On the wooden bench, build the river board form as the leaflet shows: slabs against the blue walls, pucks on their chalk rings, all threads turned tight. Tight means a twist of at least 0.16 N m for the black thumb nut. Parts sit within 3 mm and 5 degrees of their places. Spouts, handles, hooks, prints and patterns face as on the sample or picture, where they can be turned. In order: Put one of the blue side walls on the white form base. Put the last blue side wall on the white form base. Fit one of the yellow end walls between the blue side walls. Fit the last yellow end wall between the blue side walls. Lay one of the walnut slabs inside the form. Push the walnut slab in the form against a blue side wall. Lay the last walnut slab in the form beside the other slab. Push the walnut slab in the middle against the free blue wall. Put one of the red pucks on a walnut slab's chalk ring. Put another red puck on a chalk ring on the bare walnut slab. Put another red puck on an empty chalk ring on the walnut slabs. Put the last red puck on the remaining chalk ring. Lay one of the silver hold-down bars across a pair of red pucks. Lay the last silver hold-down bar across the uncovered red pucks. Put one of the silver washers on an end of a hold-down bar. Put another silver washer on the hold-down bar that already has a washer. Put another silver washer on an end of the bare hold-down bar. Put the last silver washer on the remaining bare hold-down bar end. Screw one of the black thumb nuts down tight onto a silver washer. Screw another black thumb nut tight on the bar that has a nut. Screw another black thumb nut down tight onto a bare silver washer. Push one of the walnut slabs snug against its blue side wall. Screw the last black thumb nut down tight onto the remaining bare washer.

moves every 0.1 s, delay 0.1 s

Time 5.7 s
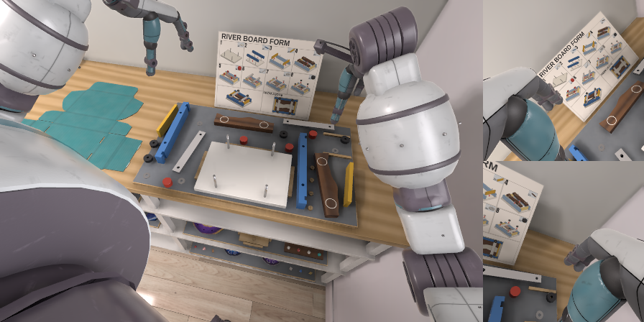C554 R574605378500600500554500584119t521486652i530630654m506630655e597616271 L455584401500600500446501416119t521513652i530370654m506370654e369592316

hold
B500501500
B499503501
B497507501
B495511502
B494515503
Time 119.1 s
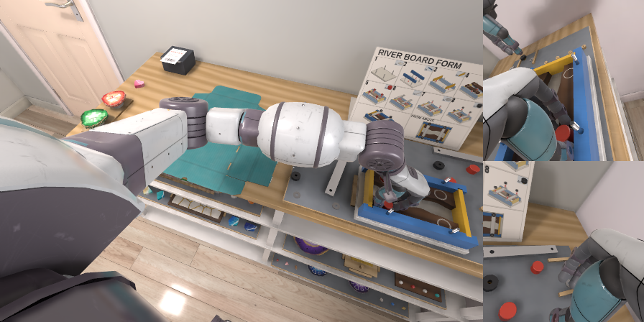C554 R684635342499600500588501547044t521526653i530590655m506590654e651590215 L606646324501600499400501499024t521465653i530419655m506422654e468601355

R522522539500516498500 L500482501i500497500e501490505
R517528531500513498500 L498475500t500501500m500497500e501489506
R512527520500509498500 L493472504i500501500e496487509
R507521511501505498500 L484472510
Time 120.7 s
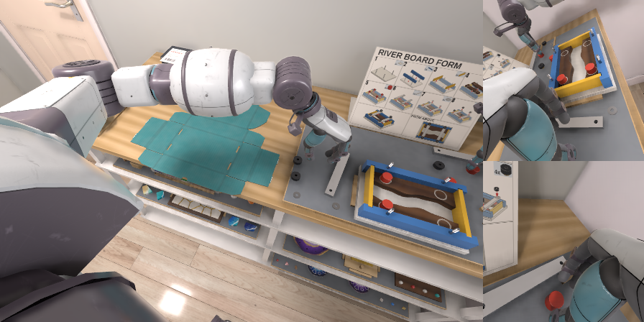C554 R695651361500600500598500522045t521525653i530591655m506591654e641593242 L557629353501600500400501501033t521468653i530415655m506416654e417580360

L453500529500501500500e457477488
L453500529500501501500e460478487
L454500529500501501500e463479486
L454501529
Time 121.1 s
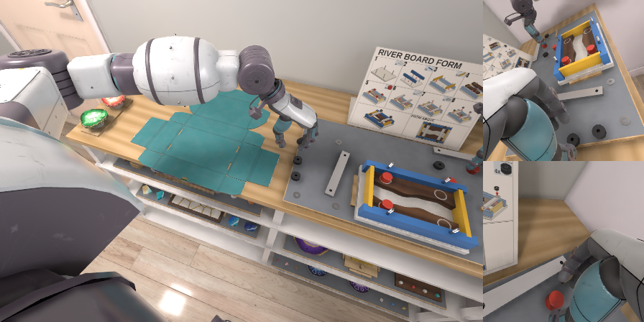C554 R695651361500600500598500522045t521525653i530591655m506591654e641593242 L538628365501600500400501503033t521468653i530415655m506416654e399571355

L458501527500501500500
L464499523
L472500518
L480500513500500501500
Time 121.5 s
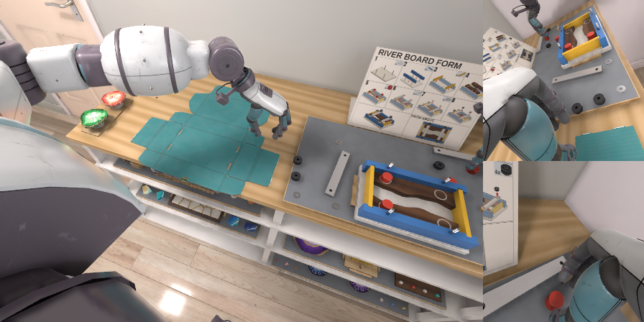C554 R695651361500600500598500522045t521525653i530591655m506591654e641593242 L521629375501600500400501504033t521468653i530415655m506416654e387564348

L488501508
hold
L499500501
hold
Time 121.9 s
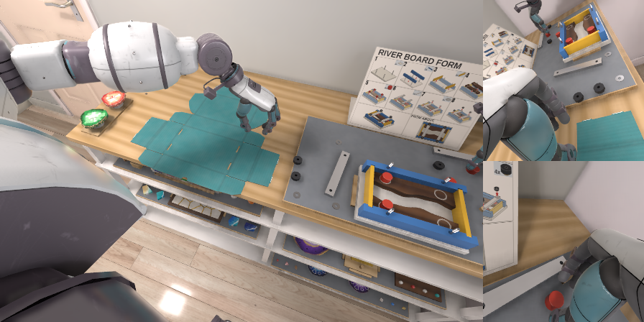C554 R695651361500600500598500522045t521525653i530591655m506591654e641593242 L515629379501600500400501504033t521468653i530415655m506416654e383562347

hold
R500507500t500504500i500498500m500499500
R499514500500501500500t500507500i500495500m500495500
R499518500
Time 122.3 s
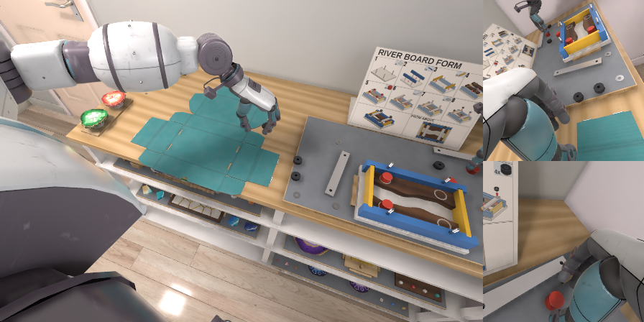C554 R695651361500600500598500522045t521526653i530590655m506591654e641594243 L515628379501600500400501504033t521468653i530415655m506416654e383562347

R500513501t500505500i500495500m500495500
R500507501500500500500t500505500i500495500m500495500
Rt500504500i500495500
Rt500504500i500495500m500495500
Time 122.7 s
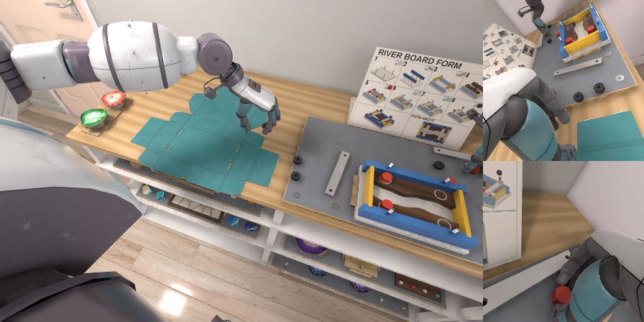C554 R695657361500600499598500521031t521533653i530584655m506584654e639596243 L515628379500600500400500504033t521468653i530415655m506416654e383562347

Rt500505500i500495500m500495500
Rt500501500i500498500
Rt500499500i500500499m500495500
Rm500495500
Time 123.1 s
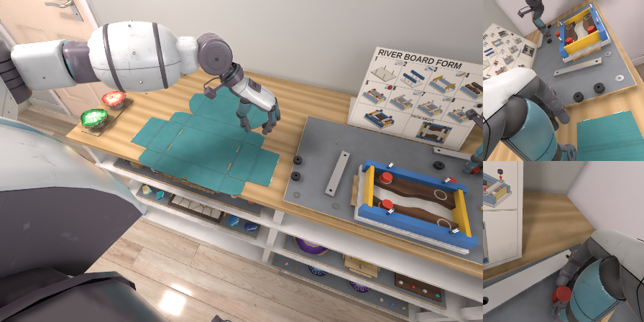C554 R695657361500600499598500521023t521536654i530580655m506578654e639596243 L515629379500600500400500504033t521468653i530415655m506416654e383562347

Rt500503499i500498500m500501500
Rt501510497i500494499m500500499
Rt501515496i500492498m500498498
Rt501513497
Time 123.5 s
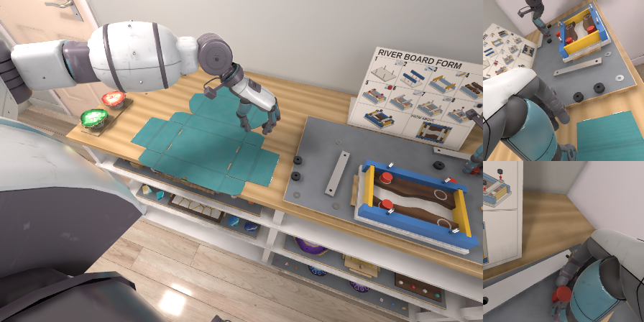C554 R695657361500600499598500521021t521537653i530579655m506578654e639596243 L515629379500600500400500504033t521468653i530415655m506416654e383562347

R501500500i499492498
hold
hold
R500494500
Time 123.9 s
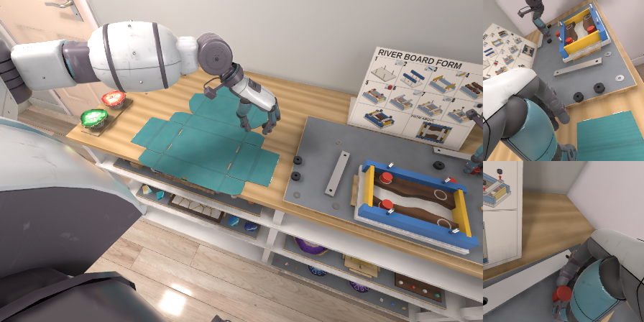C554 R695657361500600499598500521020t521538653i530579655m506577654e639596243 L515629379500600500400500504033t521468653i530415655m506416654e383562347

R500486500
R499476499500498500500
R496472497500496500500
R493471492500491500500e513491481
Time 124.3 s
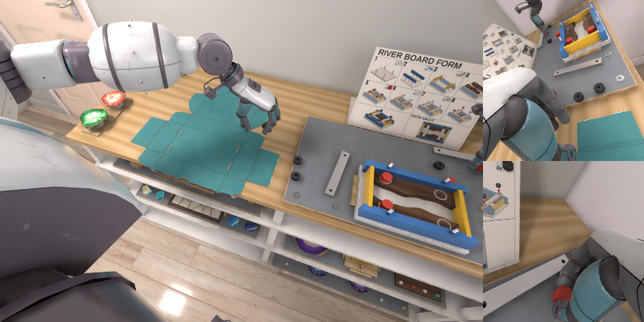C554 R695651360500600500597500523020t521538653i530579655m506577654e640594242 L515628379501600500400501504033t521468653i530415655m506416654e383562346

R489473488500487501500e516491473
R486475485500482501500t502513497i500490498m500496499
R484479484500480501500t502514496i500489497
R483481484500479501500t502516495i500488496m500495498
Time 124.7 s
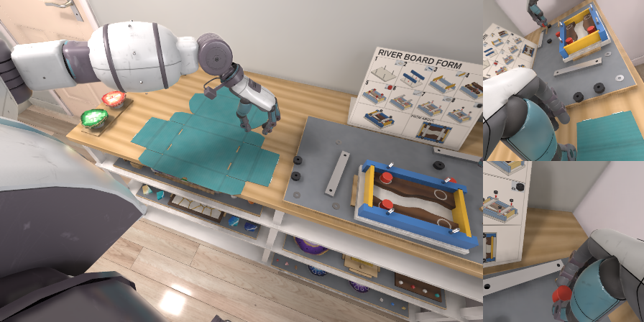C554 R690640356500600499591500541020t521538653i530579655m506577654e646591233 L515629379501600500400501504033t521468653i530415655m506416654e383562347

R483484484500480501500t502516496
R482488484499479501500
R483491484500479501500i499489497
R483494484500479501500
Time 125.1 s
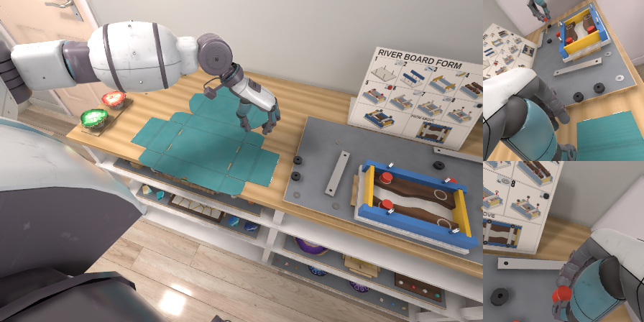C554 R683634349501600499576500565020t521538653i530579654m505577654e651589220 L515629379501600500400501504033t521468653i530415655m506416654e383562347

R484498483500480501500e508491470
R483500483500480501500
R484499484500479501500
R483501484500479501500
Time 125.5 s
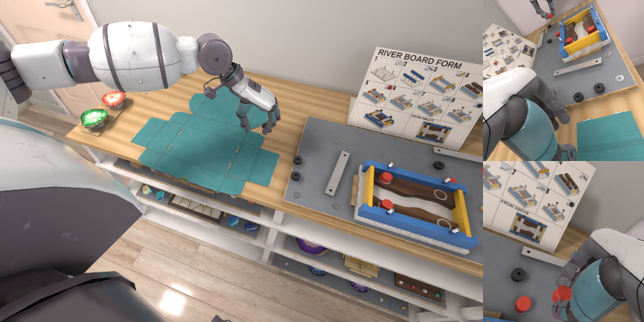C554 R676632343501600499555500584020t521538653i530579655m505577654e654586208 L515629379501600500400501504033t521468653i530415655m506416654e383562347

R483501484500479501500
R483502483500480501500
R483501484500479501500
R484500483500479501500
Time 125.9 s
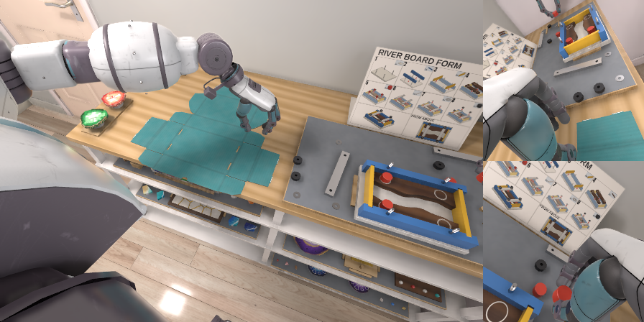C554 R669632336502600499529500596020t521538653i530579655m505577654e656583199 L515629379501600500400501504033t521468653i530415655m506416654e383562347

R483501484500479501500
R483501484499480501500
R483501484499480501500
R483500484500479501500
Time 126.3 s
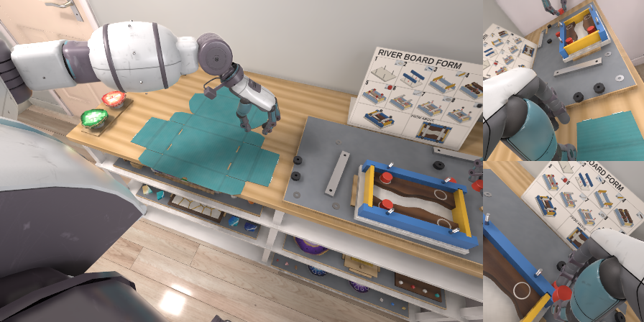C554 R663632330502600499500501600020t521538653i530579655m505577654e656581192 L515629379501600500400501504033t521468653i530415655m506416654e383562347

R483501484500479502500
R484501483499479501500
R484501483499480501500
R483501484500480501500
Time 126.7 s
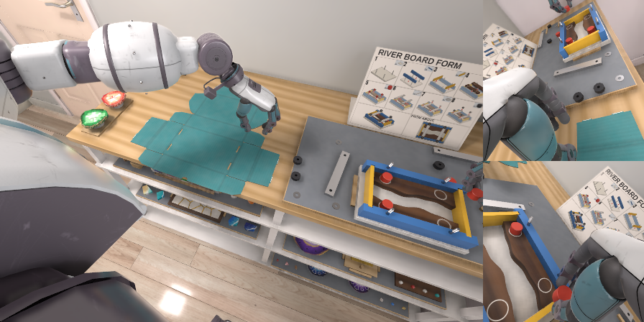C554 R656632323502600499472501596020t521538653i530579655m505577654e657579188 L515629379501600500400501504033t521468653i530415655m506416654e383562347

R483501484500479501500
R483500484499479501500e501497498
R483500484499479501500e501497499
R484500485499480501500e501498500
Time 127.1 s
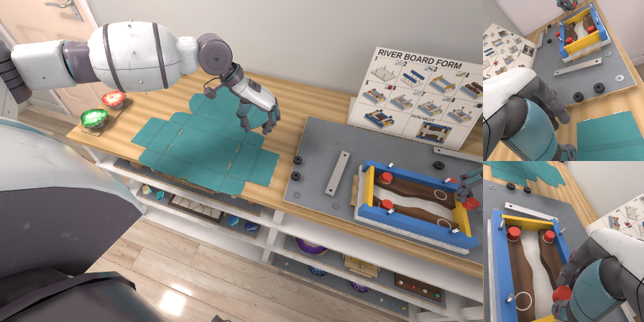C554 R649632317501600500446501584020t521538653i530579655m505577654e657579186 L515629379501600500400500504033t521468653i530415655m506416654e383562347

R485501485500481501500
R487501488500484500500
R490501490499488500500
R493502494499492501500
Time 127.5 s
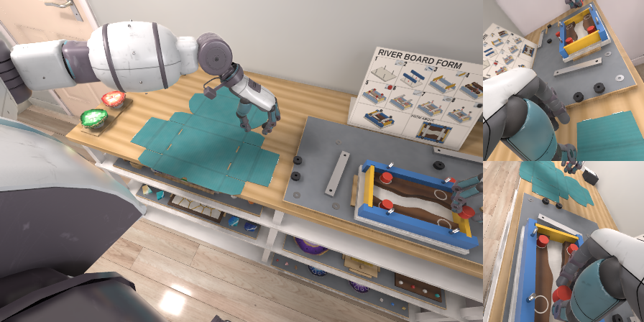C554 R643632311501600501427501569020t521538653i530579655m505577654e657578185 L515628379500600500400500504033t521468653i530415655m506416654e383562347

R496505497499495501500t501510497i500491497m501498499
R498515499
R500522500
R500524499
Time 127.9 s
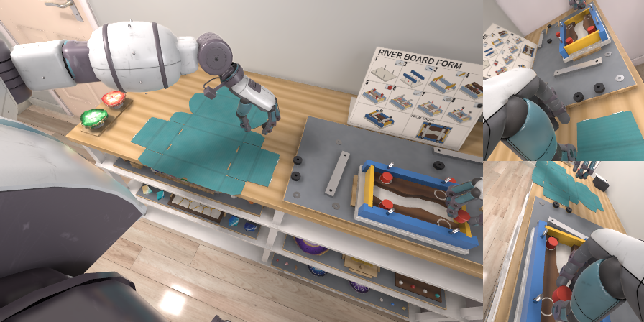C554 R642636310501600500423501564020t521537653i530578654m506577654e657579186 L515628379501600500400500504033t521468653i530415655m506416654e383562347

R500517500 L500500500
R500510500
hold
hold
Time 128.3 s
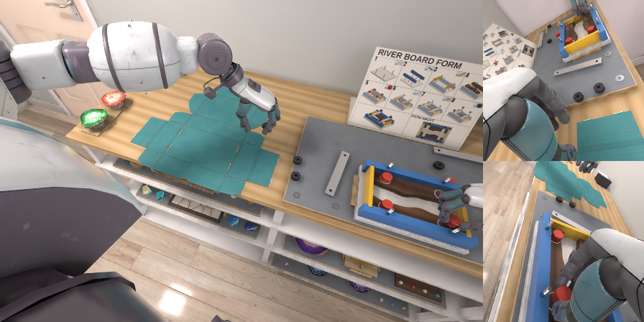C554 R642642309500600499423501564020t521537653i530578654m506577654e655582186 L515628379500600500400500504033t521468653i530415655m506416654e383562347

hold
R500503501
R500506502
R499509501
R499510501
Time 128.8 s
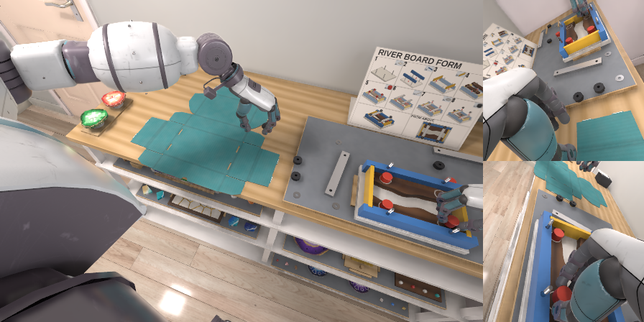C554 R642644310500600499423501564020t521537653i530578654m506577654e655583186 L515629379500600500400500504033t521468653i530415655m506416654e383562347

R500509500
R500507500
hold
hold
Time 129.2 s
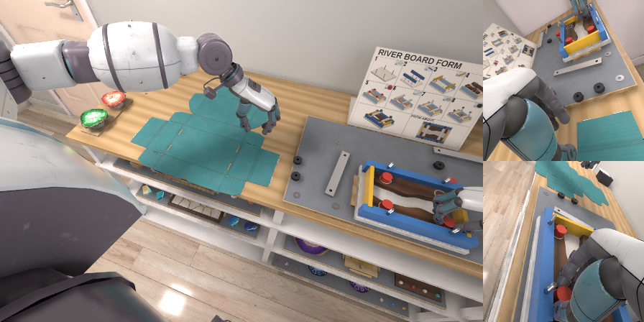C554 R642647310500600499423501564020t521537653i530578654m506577654e655584187 L515629379500600500400500504033t521468653i530415655m506416654e383562347

hold
Rt502508498i499494498
R500500500500499500500t500503500i500498500m500499500
Rt500499500i500501500m500501500
R500500500500500500500
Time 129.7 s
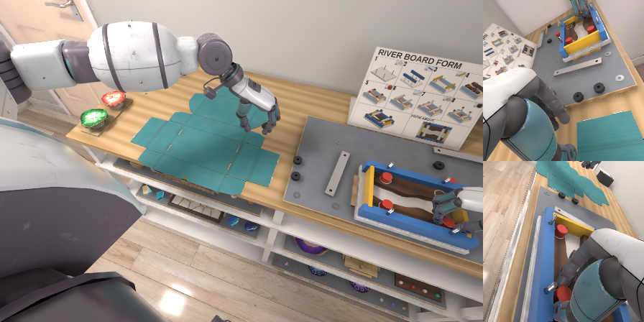C554 R642647310500600499423501563022t521536653i530579654m506577654e655584187 L515629379500600500400500504033t521468653i530415655m506416654e383562347

Rt500499500i500501500m500501500
R500499500i500501500m500501500
R500494500t500497500i500503500m500504500
R501486500t500495500i500506500m500507500
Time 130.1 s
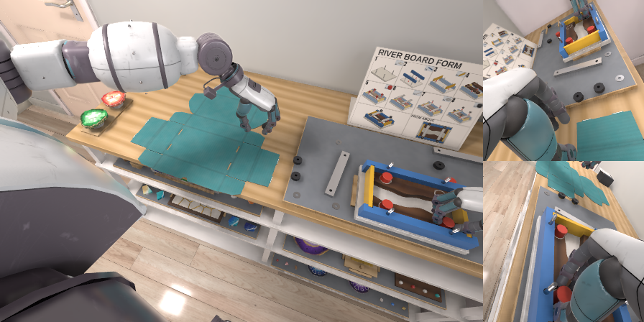C554 R641647310500600499423501564025t520535653i530581654m506579654e655584187 L515629379500600500400500504033t521468653i530415655m506416654e383562347

R502476501500499500500t501496500i500504500m500505500
R503470504e505488505
R510471515500498500500
R519477526500498500500
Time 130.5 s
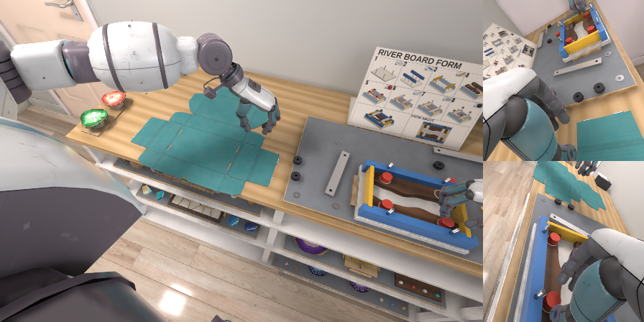C554 R643637311501600500422501563034t521531653i530585654m506585654e656581187 L515629379500600500400500504033t521468653i530415655m506416654e383562347

R527489537500497500500
R533496543500496500500
R535499546500496500500
R535500546500496499500e495498560
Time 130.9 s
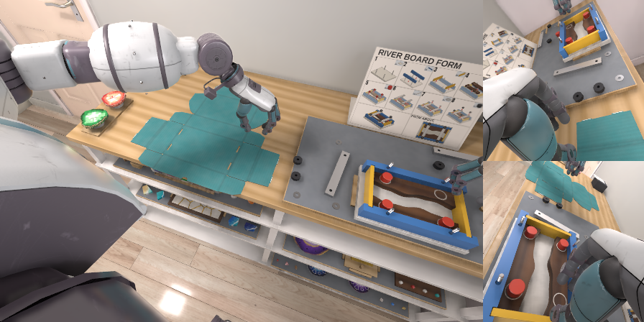C554 R654633326500600500419500559034t521531653i530585654m506585654e656582203 L515629379500600500400500504033t521468653i530415655m506416654e383562347

R532502544500496499500e493494559
R529505539500497499500e491493555
R523516532500498499500
R518527523500498498500
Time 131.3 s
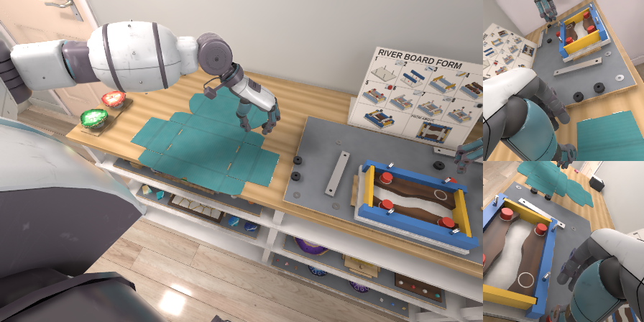C554 R666634343499600500417499555034t521531653i530585654m506585654e653581227 L515628379500600500400500504033t521468653i530415655m506416654e383562346

R511536513
R506535506
R502529501501500499500
R500520500
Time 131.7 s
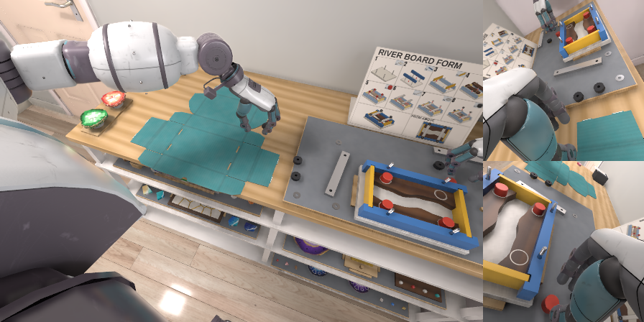C554 R670647348500600499416500554034t521531653i530585654m506585654e648583239 L515629379500600500400500504033t521468653i530415655m506416654e383562346

R500509500
hold
hold
R500508499t500499500i499501500m500502500
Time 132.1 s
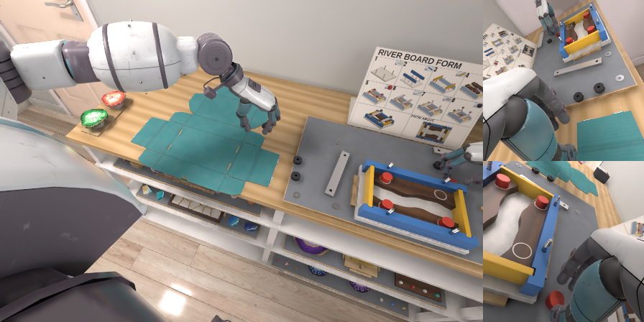C554 R670651348500600500416500554034t521531653i530585654m506585654e647585239 L515628379500600500400500504033t521468653i530415655m506416654e383562347

R500514500
R500517500
R501513501
R500508500
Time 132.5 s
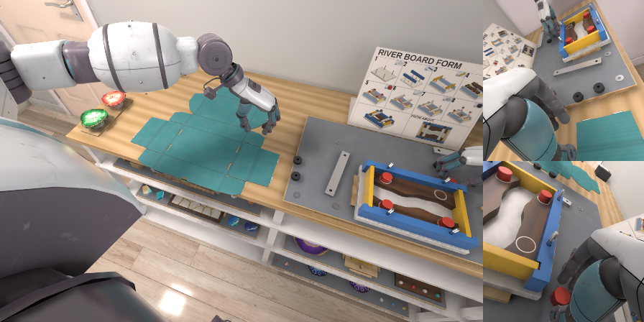C554 R670656348500600500416500554036t521530653i529586654m506586654e645587240 L515629379500600500400500504033t521468653i530415655m506416654e383562346

hold
hold
hold
hold
Rt500505500i500497500m500497500
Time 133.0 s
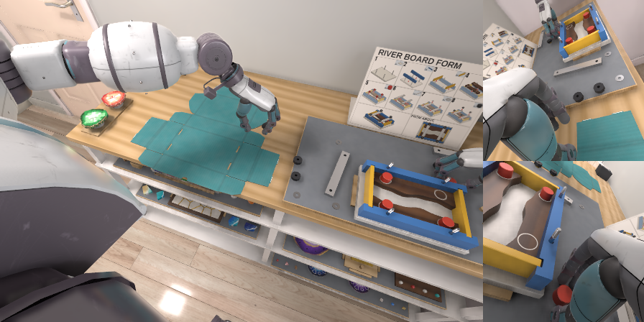C554 R670657348500600500416500554036t521530653i529586654m506586654e645588241 L515629379500600500400500504033t521468653i530415655m506416654e383562347

Rt500506500i500495500m500496500
Rt500506500m500496500
Rt500505500i500495500m500496500
Rt500505500i500495500m500496500
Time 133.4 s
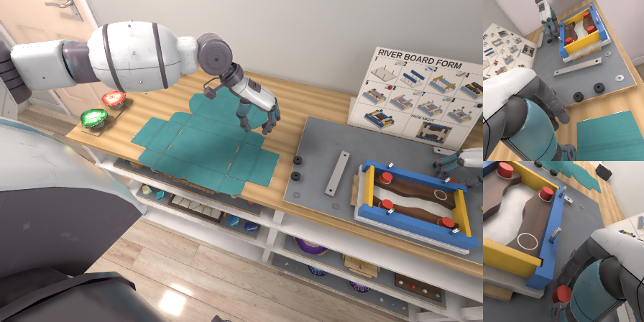C554 R670657348500600500416500554027t521535654i529582655m506582654e645588241 L515629379500600500400500504033t521468653i530415655m506416654e383562347

Rt500501500i501500500m500496501
Rm500496501
Rm500495500
Rt500502500i500499500m500499500
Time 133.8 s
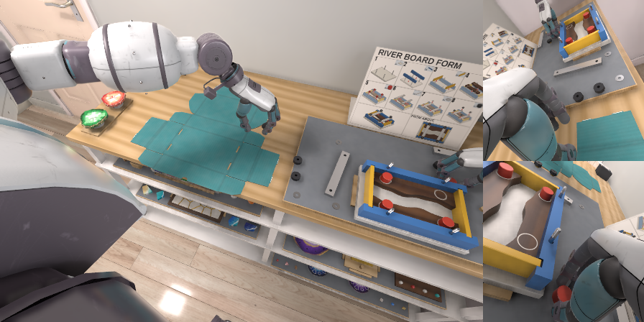C554 R670657348500600500416500554023t521536654i530581655m506578655e645588241 L515629379500600500400500504033t521468653i530415655m506416654e383562347

Rt501509498i499495499m500498499
Rt501514496i499492498m500497498
Rt501512497i500494498
Rt501512497i500493498m500496498
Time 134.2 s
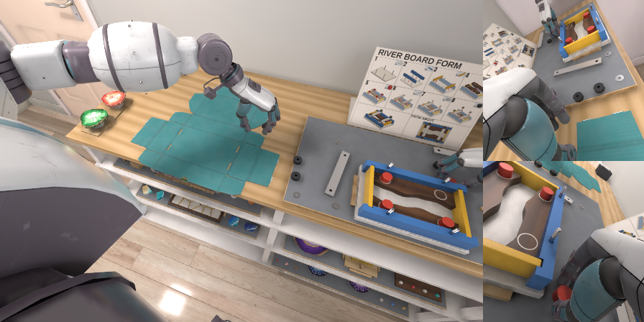C554 R670657348500600500416500554020t522538653i530580655m506578655e645588241 L515629379500600500400500504033t521468653i530415655m506416654e383562347

hold
hold
R500494500t500511497
R500487500
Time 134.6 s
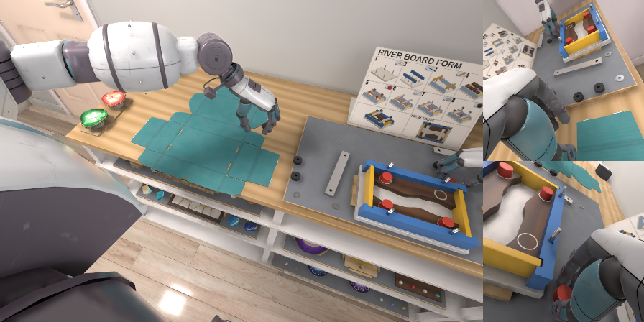C554 R670657348500600500416500554020t522538653i530580654m506577654e645588241 L515629379500600500400500504033t521468653i530415655m506416654e383562347

R500476500e507488496
R500469500e509485495
R500461500
R498461498499499500500
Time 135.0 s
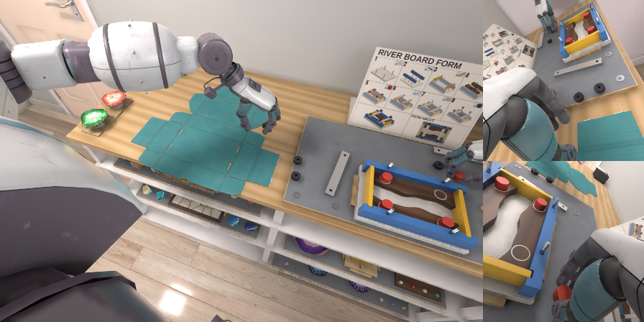C554 R671647348501600501416500554020t521538653i530580654m506577654e647584239 L515629379501600500400501504033t521468653i530415655m506416654e383562347

R492465494499496500500
R486472489500492500500t500512497i500492498
R477485483500487501500
R472492478500483501500t501514496i500491498m500495498
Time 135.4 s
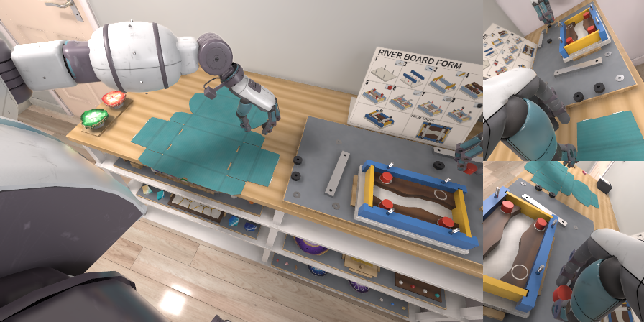C554 R666634345501600500412501547020t521538653i530580654m506578654e651580235 L515629379500600500400500504033t521468653i530415655m506416654e383562347

R471498477499482501500t501515496i499490498m500494498
R472500479499483500500t501516495i499490497e503502487
R477500483499486501500m501494498e503500490
R482500486500489501500
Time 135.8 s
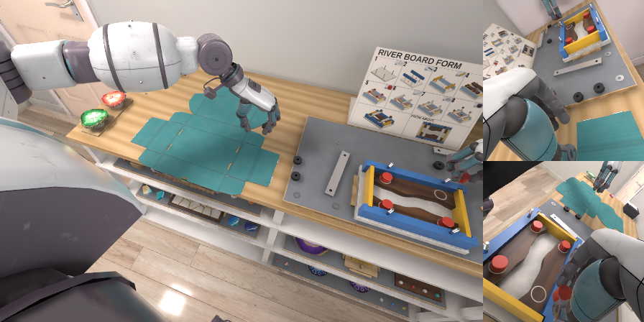C554 R655633336502600500403501525019t521539653i530579655m505577654e652581229 L515629379501600500400501504033t521468653i530415655m506416654e383562347

R489503491500493501500
R494506495t501513496i500491497m500495498
R498516498t501511497i500493498m500496498
R499523500
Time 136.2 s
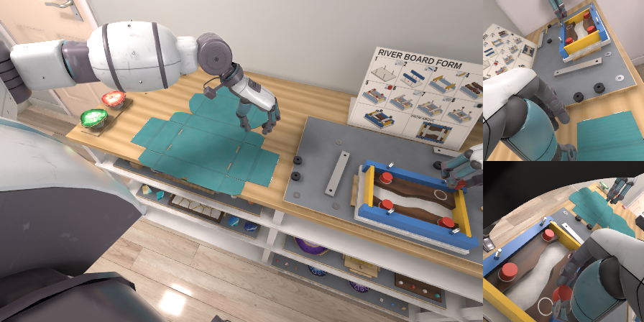C554 R651634333501600500402501517020t521538653i530579654m506577654e653582226 L515628379501600500400501504033t521468653i530415655m506416654e383562347

R500523501
R500516501
R500508500
hold
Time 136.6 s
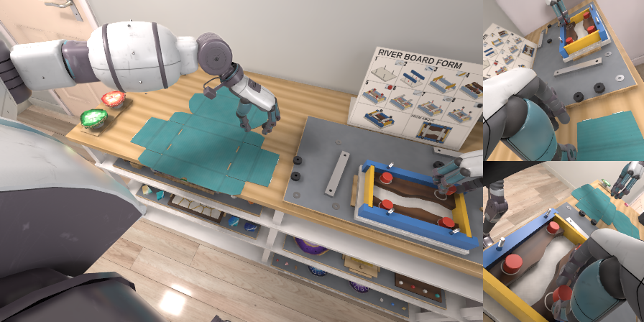C554 R651642333500600500402500517020t521538653i530580654m506577654e651585226 L515628379500600500400500504033t521468653i530415655m506416654e383562346

R500500500
hold
hold
R500503500
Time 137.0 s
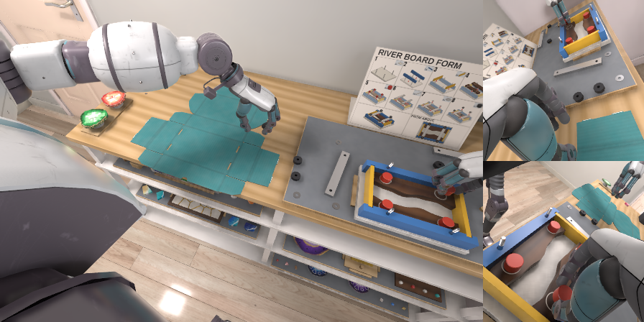C554 R651642333500600500402500517020t521538653i530580654m506577654e651585227 L515628379500600500400500504033t521468653i530415655m506416654e383562347

R500507499500500501500
R499510499
R500511500
R500509501
